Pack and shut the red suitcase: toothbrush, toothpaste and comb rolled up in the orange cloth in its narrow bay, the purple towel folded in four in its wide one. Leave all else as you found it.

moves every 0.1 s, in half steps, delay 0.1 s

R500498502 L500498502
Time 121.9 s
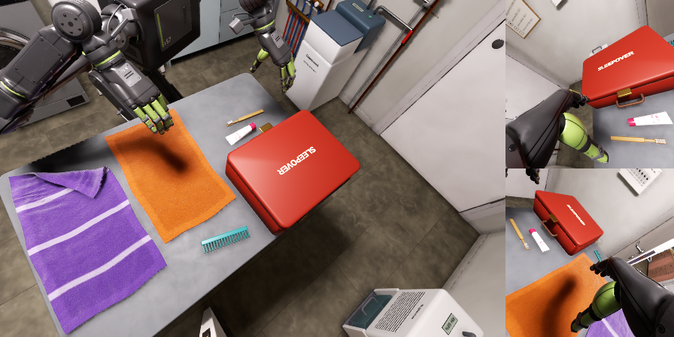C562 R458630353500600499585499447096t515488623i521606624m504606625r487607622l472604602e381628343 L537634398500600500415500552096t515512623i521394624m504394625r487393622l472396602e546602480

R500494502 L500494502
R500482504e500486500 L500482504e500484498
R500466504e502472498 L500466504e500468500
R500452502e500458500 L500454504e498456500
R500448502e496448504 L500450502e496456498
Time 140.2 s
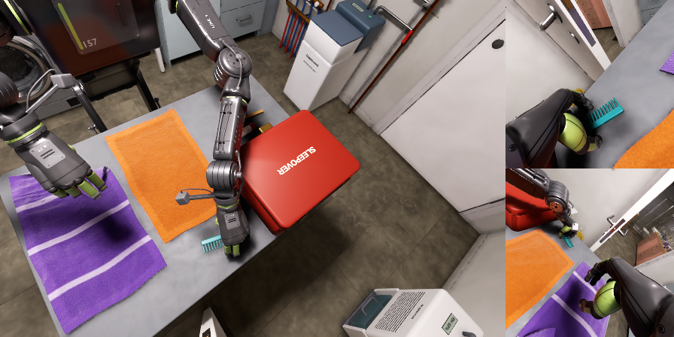C562 R434633304500600500575500434034t515522624i524572625m506571625r490540566l479539560e342599305 L512680287500600500464500593052t515486624i523419625m506420625r490460566l479461560e508618386

hold
hold
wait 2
Lt500495500i500505500m500505500
L500498502
Lt500495500
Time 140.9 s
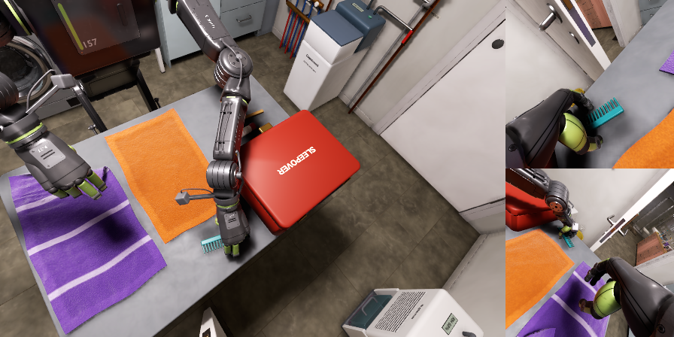C562 R434633304500600500575500434034t515522624i524572625m506571625r490540566l479539560e342599305 L512679287500600500464500593050t515486624i523421625m507421625r490460566l479461560e508618386

Lt500495500i500504500m500505500
Li500504500m500505500
Lt500496500i500504500
Lt500496500i500504500m500505500
Lt500496500i500504500m500505500
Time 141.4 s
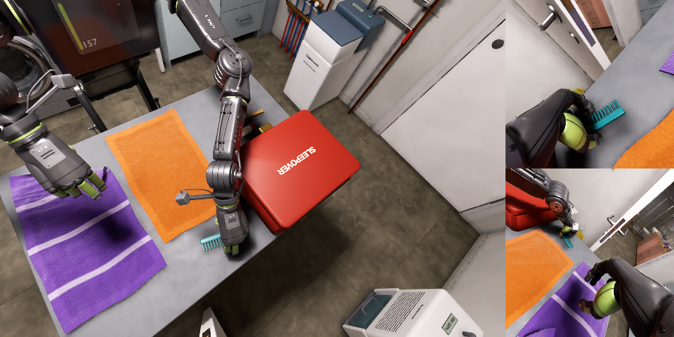C562 R434633304500600500575500434034t515522624i524572625m506571625r490540566l479539560e342599305 L512679287500600500464500593039t515482624i523428625m507428625r490460566l479461560e508618386

Lt500495500i500504500m500505500
Lt500495500i500504500m500505500
Lt499500500i500504500m500499500
Lt500497500i501500500m500501500
Lt500491498i500502499m499504498r500500499l500500499
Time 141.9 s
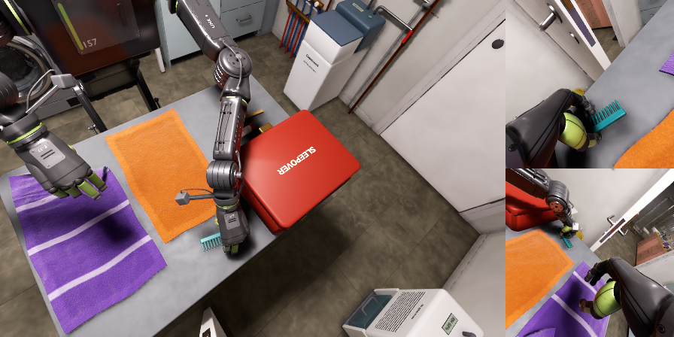C562 R434633304500600500575500434034t515522624i524572625m506571625r490540566l479539560e342599305 L512679287500600500464500593034t515481625i523432625m507432626r490460566l479461560e507617386

Lt501485497i499504499m499507498r500500497l500500497
Lt501483496i499506498m499507497l501500497
Li499507499m500508498r500500497
Lt501485497r500500497l501499498
Ll501500498
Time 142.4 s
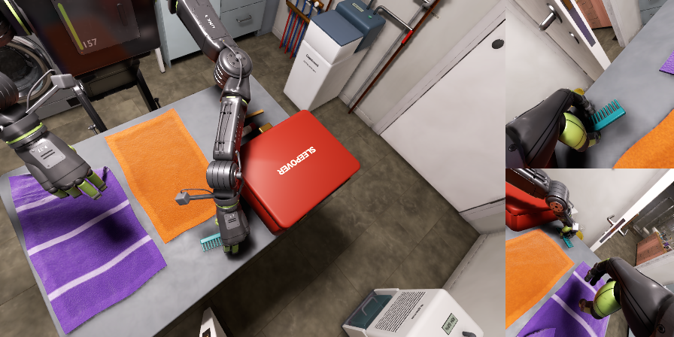C562 R434633304500600500575500434034t515522624i524572625m506571625r490540566l479539560e342599305 L512679287500600500464500593031t515478624i523432625m506432625r490460563l479461557e508618386

Lr500500497l500500498
L500496504r500500497l500500498
L500492504
L500482504r500499497l500499498
L498464506
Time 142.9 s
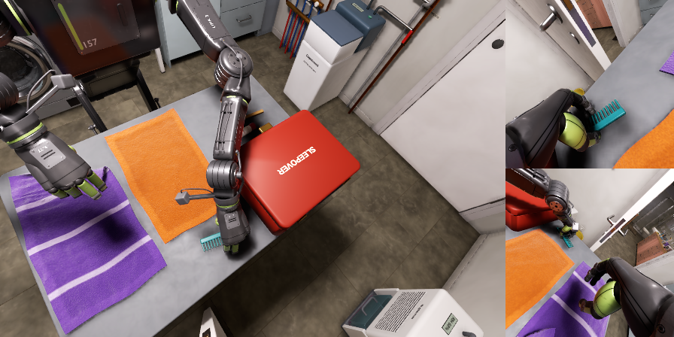C562 R434633304500600500575500434034t515522624i524572625m506571625r490540566l479539560e342599305 L512679287500600500464500593031t515478624i523432626m507432626r490460559l479460553e508617386

L491452514500498500500
L479446527500496500500i499507498r499499499l500499499
L464452544500494500500
L447468563500490500500
L434484577500488500500r500498499l500499499e534492534
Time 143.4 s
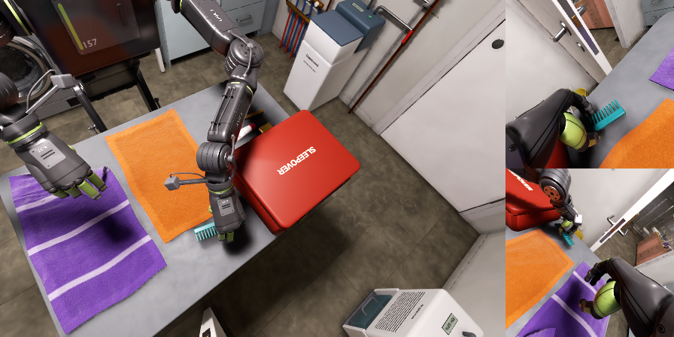C562 R434633304500600500575500434034t515522624i524572625m506571625r490540566l479539560e342599306 L506667294500600500461501592031t515479624i523432625m507433626r490459557l478459552e514613390

L428496582502488500500e525498527
L425500586502488502500e517506521
L423504588502488502500e511512517
L425504586502488500500e504512508
L425504584502488500500e498514502
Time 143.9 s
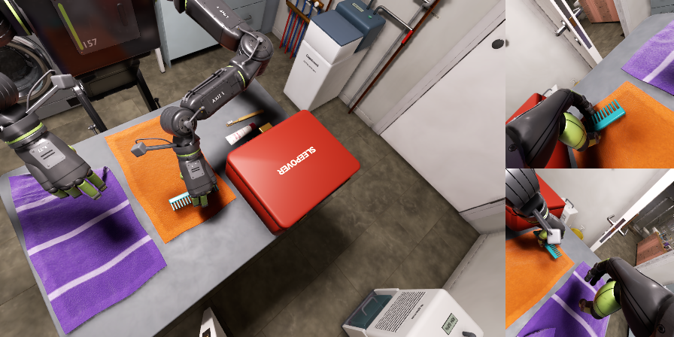C562 R434633304500600500575500434034t515522624i524572625m506571625r490540566l479539560e342599306 L486667315500600499450501587031t515479624i523432625m507433626r490457556l478458551e521613398

L428510582502488500500e492518496
L434520575502488500500
L447530559502490500500
L466542536502494502500
L485542517
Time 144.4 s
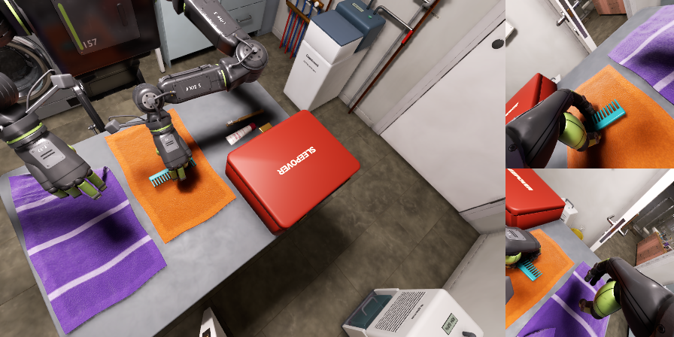C562 R434633304500600500575500434034t515522624i524572625m506571625r490540566l479539560e342599305 L469672333500600500442501581031t515479624i523432625m507433626r490457556l478458551e519619397

L496530508
L500516504
hold
hold
hold
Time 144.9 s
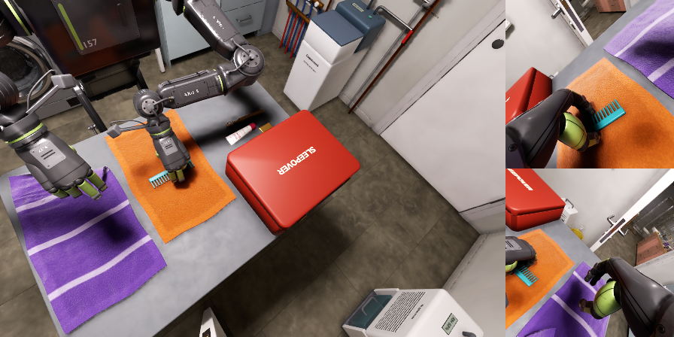C562 R434633304500600500575500434034t515522624i524572625m506571625r490540566l479539560e342599305 L468678334500600500442500581031t515479624i523432625m507433626r490457556l478458551e518624398

Rt500497500i500503500m500503500 L500496502t500490498i500505499m500505498
L500494502500498500500t500498500i500501500m500501500
Lt500502500i500498500m500498500
Lt500503500i500496500m500496500
Lt500504500i500496500m500496500
L500496504t500502500i500496500m500496500
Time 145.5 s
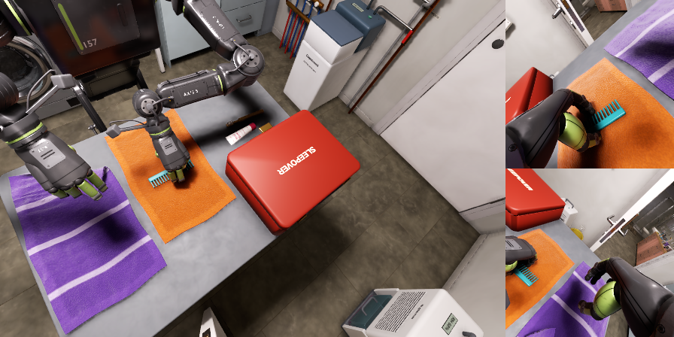C562 R434633304500600500575500434040t515519624i524574625m507574625r490540566l479539560e342599305 L468677334500600500441500581036t515481624i523430625m507430626r490457556l478458551e517624398

L500488504t500499500m500496500r500500503l500500503
R500500502 L502476502i500498500r500501504l501502505e504482496
R500512502 L502460502r500502507l501503506
R500528502 L500444502l500502503
R500552502 L502432504500502500500m500500499r500500503l500500502
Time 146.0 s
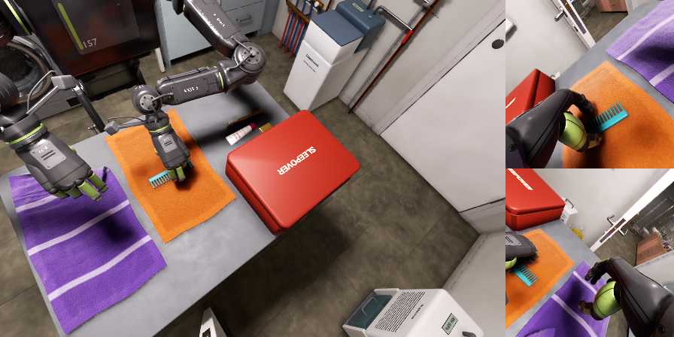C562 R434634303500600500575500434040t515519624i524574625m507574625r490540566l479539560e342599306 L468673334500600500441500581041t515481624i523426625m507425626r490458560l478460555e518620397

R500568500 L508424506r500500502l500500502
R500578500 L521426513500502498500r500500502e522454509
R500574500 L539436522r500501503
R500556500 L562448531500502500500r500501501l501500501
R500534502 L580460540r500501501
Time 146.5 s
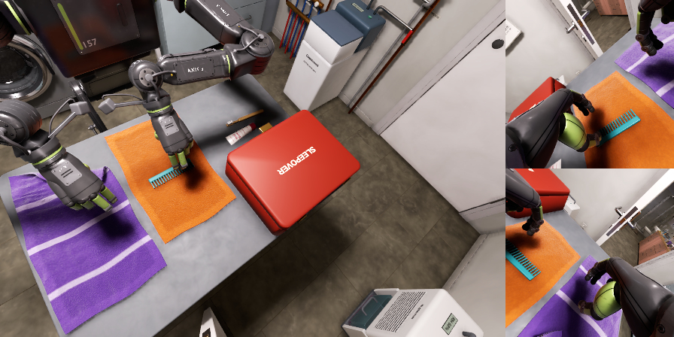C562 R434652303500600500575500434040t515519624i524575625m507574625r490540566l479539560e340606307 L473655336501600500442500581041t515481624i523426625m507425625r490459565l478460558e523611399

R502514504 L590472545500502500500
L592480547500502500500
L594484545500502500500e543482604
L594484545500502500500
L596482545500502500500
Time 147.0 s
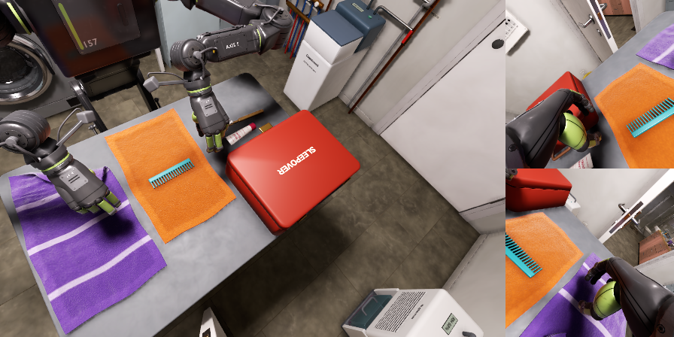C562 R434657303500600500575500434040t515519624i524575625m507574625r490540566l479539560e340608307 L496647347500600500443500582041t515481624i523426625m507425625r490460566l479460559e536606423

L594482547500502500500
L594482545500502500500
L594484545
L594484545
L592484545500502500500e492486576
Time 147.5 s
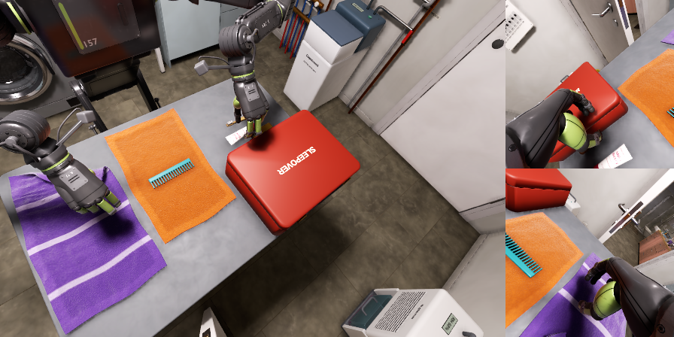C562 R434657303500600500575500434040t515519624i524575625m507574625r490540566l479539560e339608307 L522643359500600500445500583041t515481624i523426625m507425625r490460566l479460559e539603450

L592482545e490482572
L592484543
L586494541500502500500
L572502536
L549512525
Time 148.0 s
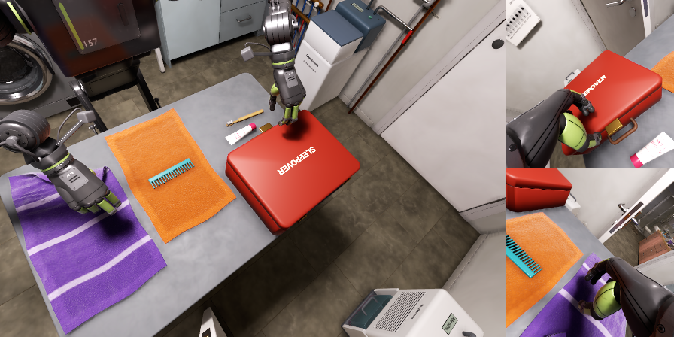C562 R434657303500600500575500434040t515519624i524575625m507574625r490540566l479539560e340608307 L546640371499600500446499584041t515481624i523426625m507425625r490460566l479460559e536600468

L525516513
L506512504500502498500
hold
hold
L498496502
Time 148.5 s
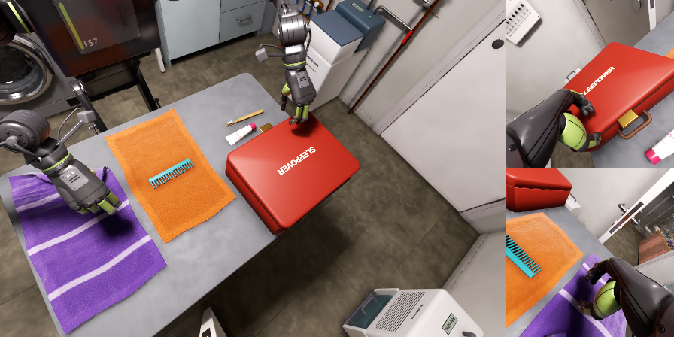C562 R434657303500600500575500434040t515519624i524575625m507574625r490540566l479539560e340608307 L554643374500600500447500585041t515481624i523426625m507425625r490460566l479460559e535601471

hold
hold
R498498500 L498498500
R496498500 L496498498
hold
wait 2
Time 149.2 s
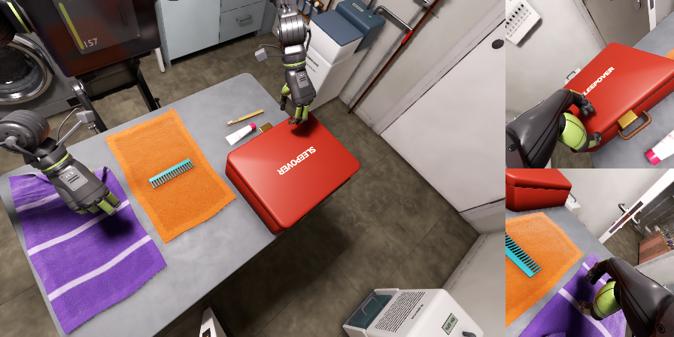C562 R434657303500600500575500434040t515519624i524575625m507574625r490540566l479539560e339608307 L553643374500600500447500585041t515481624i523426625m507425625r490460566l479460559e535601471

B496499500
B485497500
R496498502 B470494500
B456492500
B448490500
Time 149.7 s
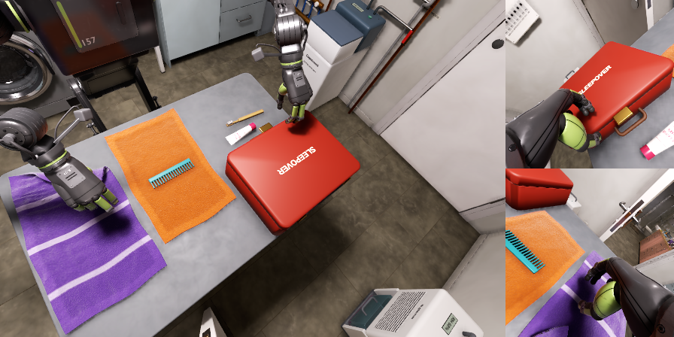C562 R430658306499600500575501434040t515519624i524575625m507574625r490540566l479539560e334608312 L550644377499600501447499585041t515481624i523426625m507425625r490460566l479460559e530601476

B446489500
B451490500
B462493500
B477496500
hold
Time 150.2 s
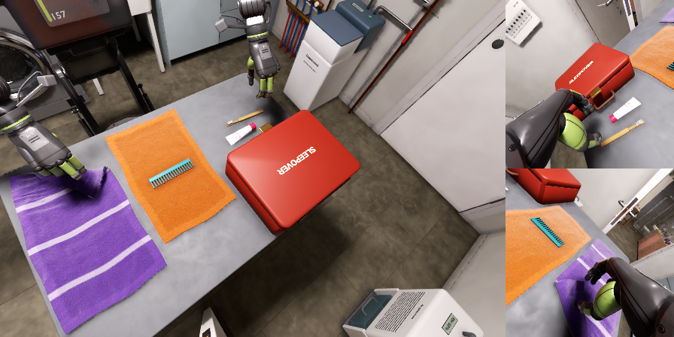C562 R408656325500600499575499434040t515519624i524575625m507574625r490540566l479539560e314608329 L527642396501600500447501585041t515481624i523426625m507425625r490460566l479460559e510601492

hold
L506502496
hold
hold
hold
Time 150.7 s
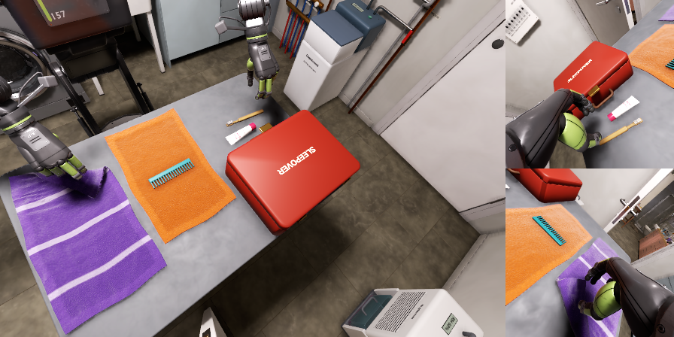C562 R409657324499600500575501434040t515519624i524575625m507574625r490540566l479539560e313608330 L528644396500600501447499585041t515481624i523426625m507425625r490460566l479460559e509601493

hold
hold
hold
hold
L498514502t500498500i500501500
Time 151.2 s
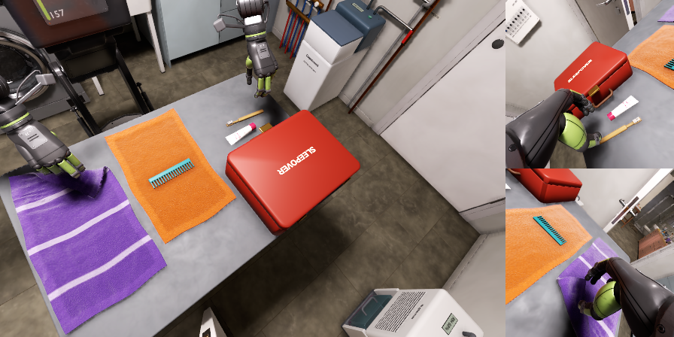C562 R408657325500600500575500434040t515519624i524575625m507574625r490540566l479539560e313608330 L527643397500600500447500585041t515481624i523426625m507425625r490460566l479460559e509601494

L496532504t500494499i500503499m500502499r500500499
L498558504t500497500i500502500m500501500r500499500
L498580502t500501500i501500500
L498590502r500500501
L498586502i500499500
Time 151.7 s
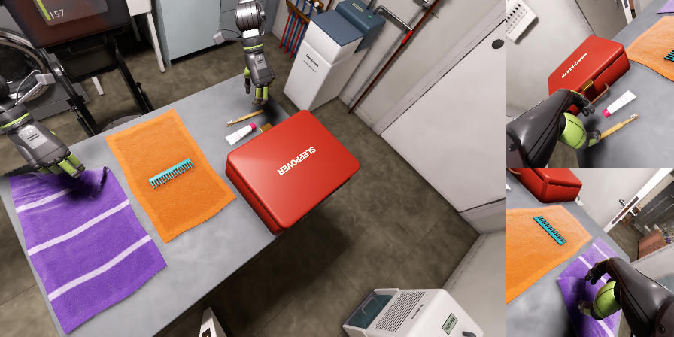C562 R407657325500600500575500434040t515519624i524575625m507574625r490540566l479539560e313608330 L527655397500600500447500585036t515478624i524428625m507426625r490460566l479460559e509604494

L498568502t500501500
L498546502498498500500
L498520502
L498504502500500500500
hold
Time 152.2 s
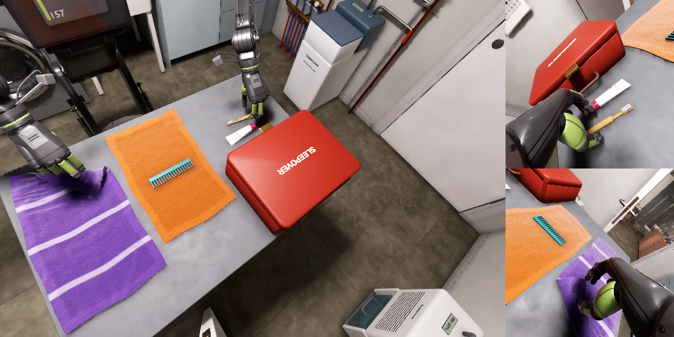C562 R408657325500600500575500434040t515519624i524575625m507574625r490540566l479539560e313608330 L527671397500600500447500585039t515480624i524427625m507426625r490460566l479460559e508608493

hold
L500502502
L502508504
L504516506
L504522504
L502524502
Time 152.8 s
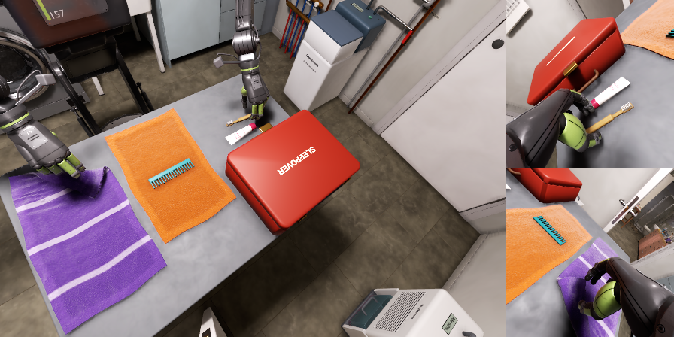C562 R408657325500600500575500434040t515519624i524575625m507574625r490540566l479539560e313608330 L527673398500600500447500585039t515480624i524427625m507426625r490460566l479460559e508609493

L500522502
L498518502
L500512502
L500504500
hold
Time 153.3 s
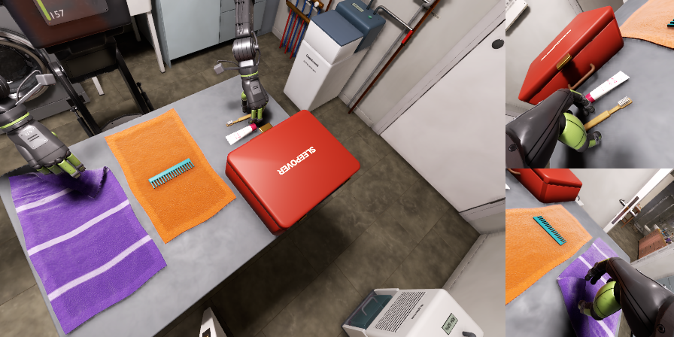C562 R408657325500600500575500434040t515519624i524575625m507574625r490540566l479539560e313608330 L528679398500600500447500585039t515480624i524427625m507426625r490460566l479460559e508611493

hold
Lt500495500i500505500m500504500
L498500502
Li500505500m500504500
Lt500495500i500505500m500504500
Li500505500m500504500
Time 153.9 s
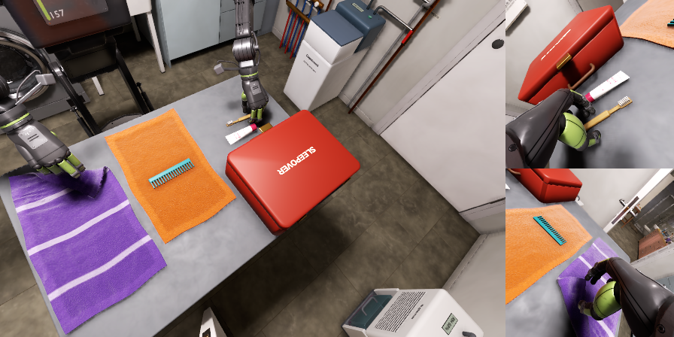C562 R407657325500600500575500434040t515519624i524575625m507574625r490540566l479539560e313608330 L528679398500600500447500585032t515478624i524431625m507430625r490460566l479460559e508611493

Lt500495500i500505500m500504500
Lt500494500i500505500m500504500
Lt500494500i500505500m500504500
Lt500494499i500505500m500504500
Lt500493499i500505500m500504500
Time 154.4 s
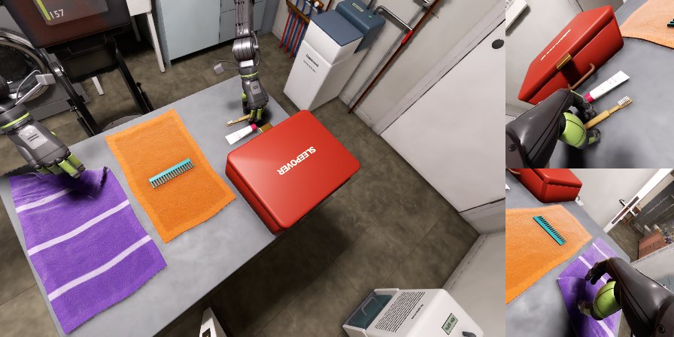C562 R407657325500600500575500434040t515519624i524575625m507574625r490540566l479539560e313608330 L528679398500600500447500585022t515474625i524439625m507436625r490460566l479460559e508611492

Lt500493500i500505500m500504501
Lt500495500i500505500m500504500
Lt500501500i500501500m500505500
Lt500501499m500506499
Lm500505500
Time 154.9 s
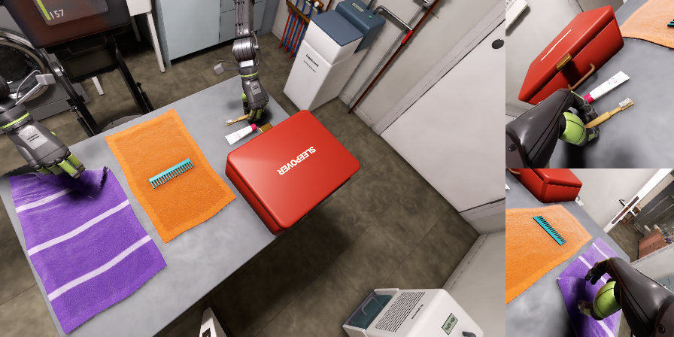C562 R408657325500600500575500434040t515519624i524575625m507574625r490540566l479539560e313608330 L528679398500600500447500585012t515470625i524443626m507442625r490460566l479460559e508611492

Lt501494499i499503499m500500499r500500499
Lt501488498i499506499m499501499r500500498l500500499
Lt502482496i499508498m499504498r500500497l500500497
Li499508497m499506497r500500497
Lt501484495i498509496m500508496r500500497
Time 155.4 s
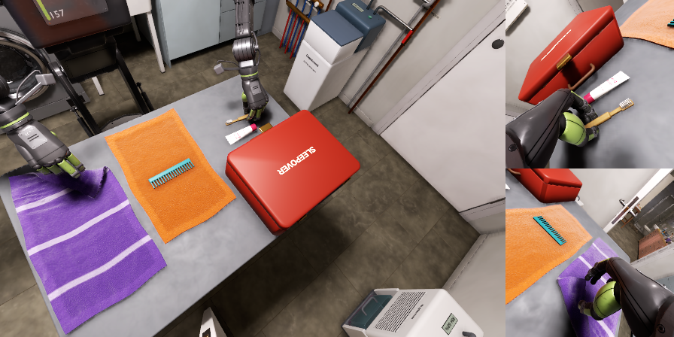C562 R407657325500600500575500434040t515519624i524575625m507574625r490540566l479539560e313608330 L528679398500600500447500585010t515468625i524444626m506443625r490460565l479460558e508611493

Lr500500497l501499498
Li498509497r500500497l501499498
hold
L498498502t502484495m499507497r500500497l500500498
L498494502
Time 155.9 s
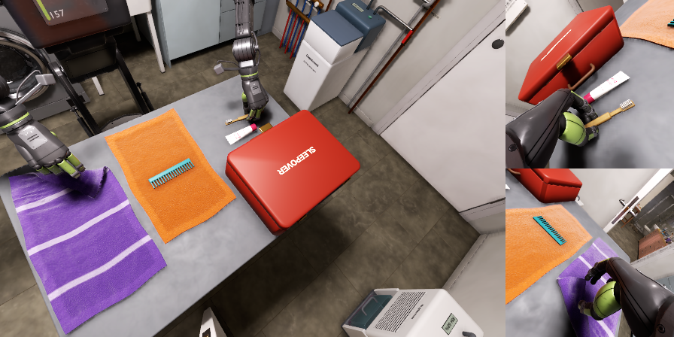C562 R408657325500600500575500434040t515519624i524575625m507574625r490540566l479539560e313608330 L528679398500600500447500585009t515468624i524445626m507444625r490460561l479459555e508611493

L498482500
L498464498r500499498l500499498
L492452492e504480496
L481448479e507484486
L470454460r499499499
